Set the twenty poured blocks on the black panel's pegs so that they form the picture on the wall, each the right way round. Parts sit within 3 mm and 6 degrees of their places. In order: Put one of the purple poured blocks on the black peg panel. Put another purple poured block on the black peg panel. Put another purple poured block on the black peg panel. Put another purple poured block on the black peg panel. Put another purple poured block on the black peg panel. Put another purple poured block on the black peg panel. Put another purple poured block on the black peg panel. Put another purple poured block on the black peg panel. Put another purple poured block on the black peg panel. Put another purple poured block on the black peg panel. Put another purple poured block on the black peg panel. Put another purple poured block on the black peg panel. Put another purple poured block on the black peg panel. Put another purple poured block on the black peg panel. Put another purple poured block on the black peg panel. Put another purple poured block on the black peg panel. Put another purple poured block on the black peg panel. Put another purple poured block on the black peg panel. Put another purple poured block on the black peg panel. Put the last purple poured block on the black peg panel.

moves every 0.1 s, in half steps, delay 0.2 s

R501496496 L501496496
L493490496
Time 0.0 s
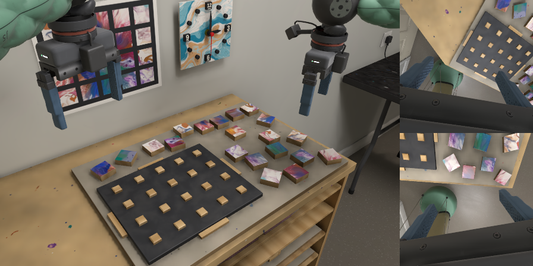C535 R565591413500600500559500581110e688538383 L453574373500600500558500581110e431536249

L478480496
L455462493
L432444493
L418432492
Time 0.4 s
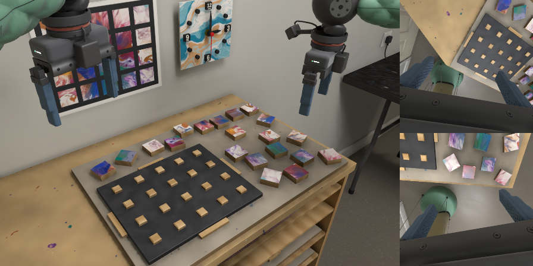C535 R565591413500600500559500581110e688538383 L450571373500600500559500581110e431536249

L412426491
L416430491
L422436493
L436448493
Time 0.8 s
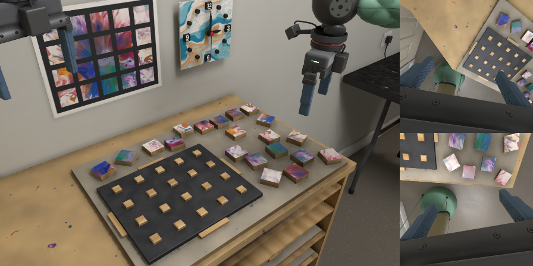C535 R565591413500600500559500581110e688538383 L433558372500600500558500581110e432534248

L459464492
L479478494
hold
hold
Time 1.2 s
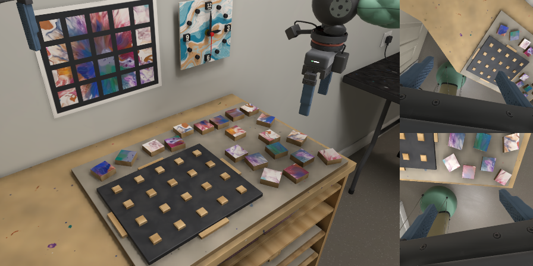C535 R565591413500600500559500581110e688538383 L421549371500600500558500581110e434531250

L501498496
hold
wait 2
L502496492
hold
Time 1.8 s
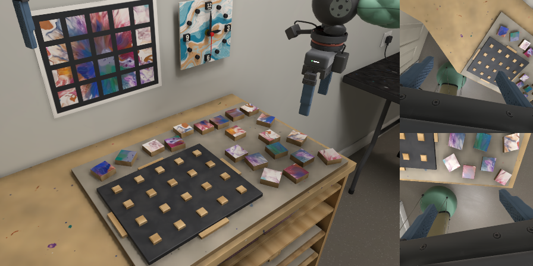C535 R565591413500600500559500581110e688538383 L421549371500600500558500581110e435531250

L501494494
hold
hold
hold
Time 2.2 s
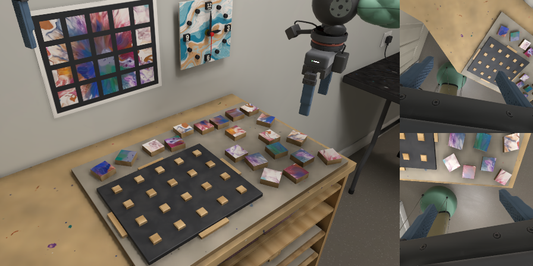C535 R565591413500600500559500581110e688538383 L421548371500600500558500581110e434531250

R502498498
R504498499
R506498499
R508498500502498500500
R512498502
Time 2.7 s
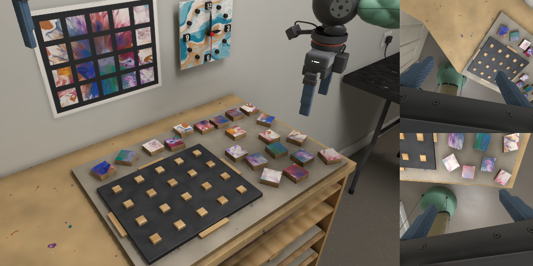C535 R566591414500600500559500581110e689538383 L421548371500600500558500581110e434531250

R515498505500496500500
R517500507500496500500
R519502508502494500500
R521502508502494500500
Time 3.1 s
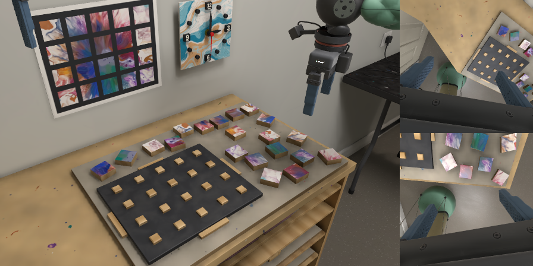C535 R568592415500600500557500582110e691540382 L421548371500600500558500581110e434531250

R523502509502494500500
R524504511502494500500
R528506512502494500500
R528508514500492500500
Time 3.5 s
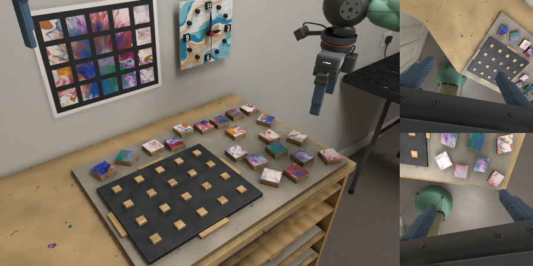C535 R572593417499600501554499584110e693542381 L421548371500600500558500581110e434531250

R530508514500492500500e511530506
R530510514500490500500e511536508
R530512512502490500500e513538507 Le509502516
R530514512502488500500e513538507
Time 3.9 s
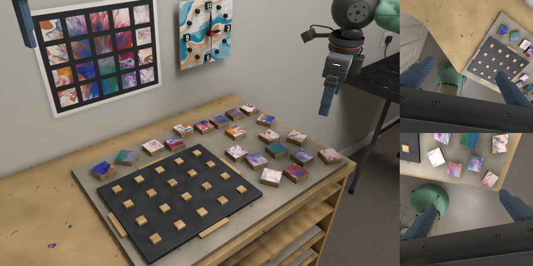C535 R578596421499600501548500588110e699547378 L421548371500600500558500581110e434531250

R530514512502488500500e513538507
R530516512500488500500e511540508
R528518512500488500500e508544510
R526520511500486500500e508546512
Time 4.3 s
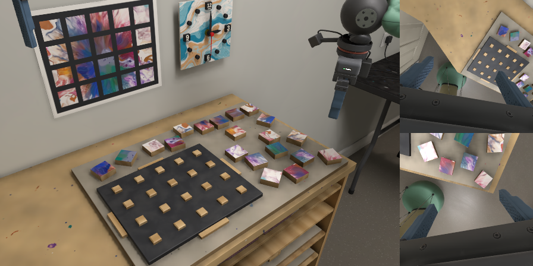C535 R585599424498600502541499591110e703553377 L421548371500600500558500581110e435530250

R526520513500486500500e508546512
R524520511500486500500e506544511
R523522509500484498500e504546513
R521524508500484498500e504546513
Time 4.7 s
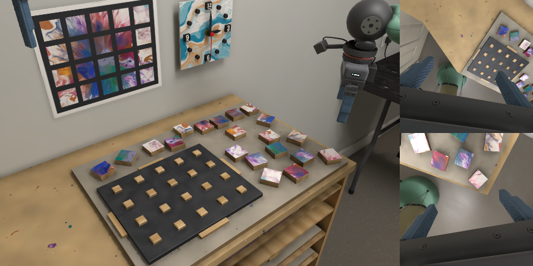C535 R590604427498600501531500595110e707560376 L421548371500600500558500581110e435530250

R518524510500484500500e501548515
R516524509500484500500e499544514
R513524507500482500500e499544514
R511524506500484500500e497544516
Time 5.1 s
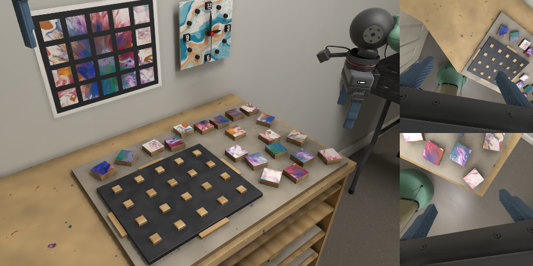C535 R594610430498600500520500598110e709569376 L421548371500600500558500581110e435530250

R509522506500484500500e497546516
R507522505500484498500e493538517
R505522505500482498500e493538517
R503520505500482500500e491536516
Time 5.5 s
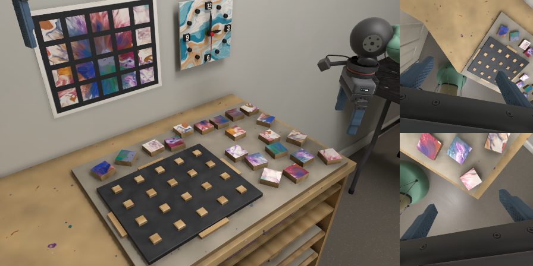C535 R595616432498600500508500600110e710576377 L421548371500600500558500581110e435530250

R504518503500484500500e491532515
R504518503500486498500e491528515
R500518502500486498500e491530516
R498516502500484500500e489528516
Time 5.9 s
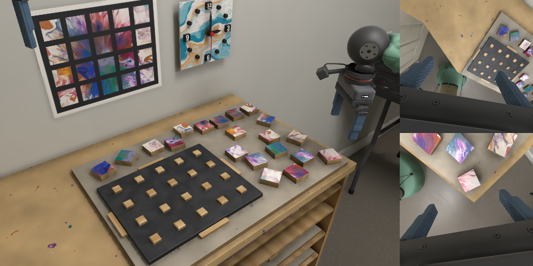C535 R596620433498600499498501600110e710581378 L421548371500600500558500581110e435531250

R498514502502486500500e487524516
R498512502502488500500e489524514
R498510502500488500500e487520516
R498510502500488498500e487516516
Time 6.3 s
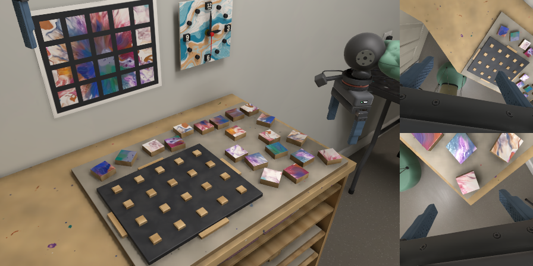C535 R596624434499600500488500599110e709586380 L421548371500600500558500581110e435531250

R498510502500490498500e487516516
R496506499500490498500e487514516
R498504498500492500500
R498502498500494500500e489510512
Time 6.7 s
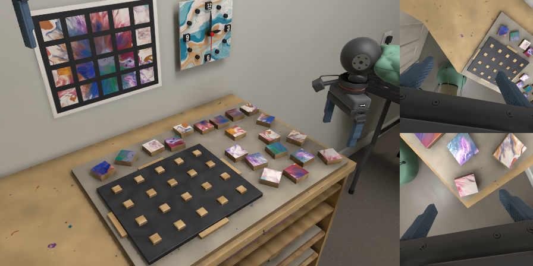C535 R595626435500600500480500598110e708590381 L421548371500600500558500581110e435531250

R500502500500496500500e489514512
R498500500502496500500
hold
R499498496500498500500
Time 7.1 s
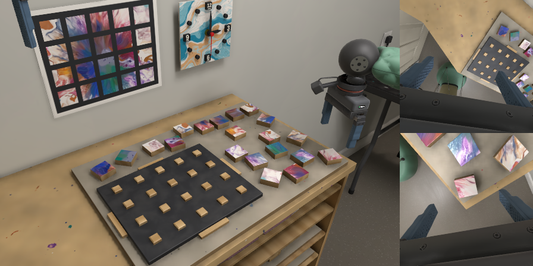C535 R594628435500600500475500597110e708592382 L421548371500600500558500581110e435530250

hold
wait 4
R501494496
hold
R501494496
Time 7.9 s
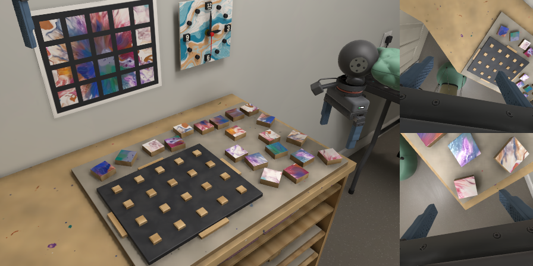C535 R594628435500600500474500597110e708592382 L421548371500600500558500581110e435530250

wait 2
R501496496
R501502496500500500460
R501514496502500498460
R500530498502500498460
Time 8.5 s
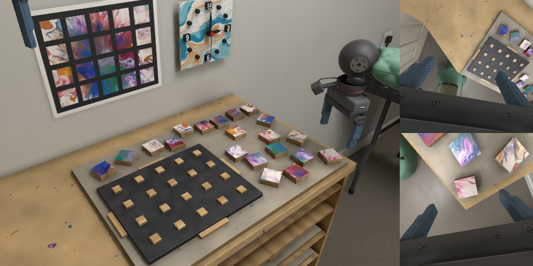C535 R594628435500600500474500597110e708592382 L421548371500600500558500581110e435530250

R500546498500500500464
R500548498
R501534496
R501518496
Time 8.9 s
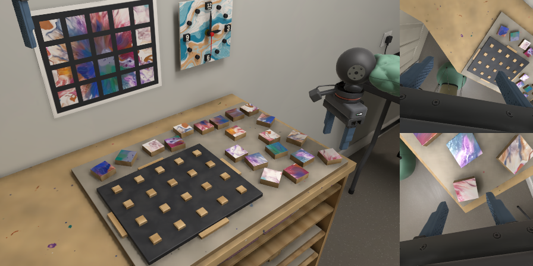C535 R594635435500600500474500597064e708592381 L421548371500600500558500581110e435530250

hold
hold
hold
R498516498
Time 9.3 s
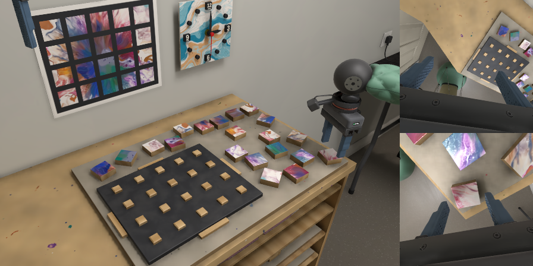C535 R594640435500600500474500597064e709591381 L421548371500600500558500581110e435530250

R498536498502498500500e490506510
R499540496
R501526496500500500476
R501512496
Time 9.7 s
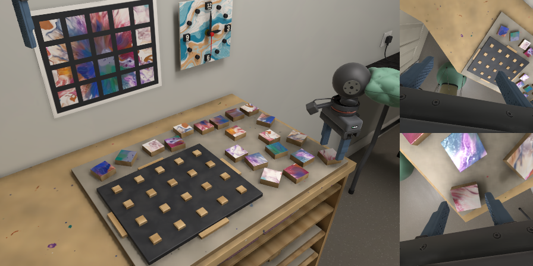C535 R594645435500600501474500596064e709592381 L421548371500600500558500581110e435530250

R500502498
hold
hold
hold
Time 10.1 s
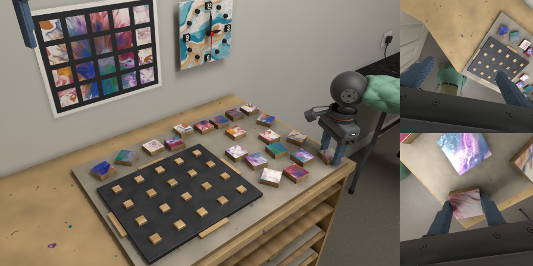C535 R594647435500600500474500597047e709592381 L421548371500600500558500581110e435530250

R500492498
R500474498502500500504
R496452497
R479440494500498500500
R453446493500494500500
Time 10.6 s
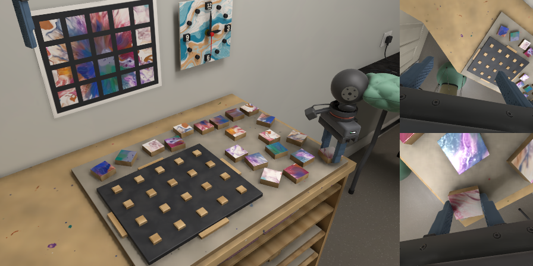C535 R594643435500600501474499597047e709592381 L421548371500600500558500581110e435530250

R414464491500490500500
R380480490500488500500
R362490487500486500500
R360494486500486500500
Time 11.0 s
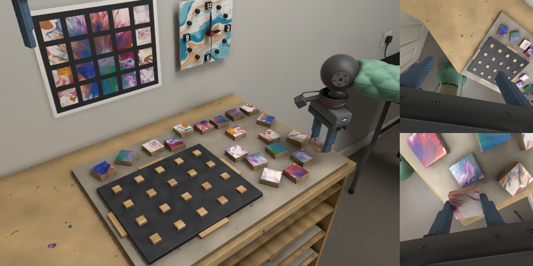C535 R581636434500600501469499595047e702592388 L421548371500600500558500581110e435531250

R360496484500486500500
R360496484500486500500
R358496486502486502500e362508568 Le507508524
R364496487502486502500e366504559
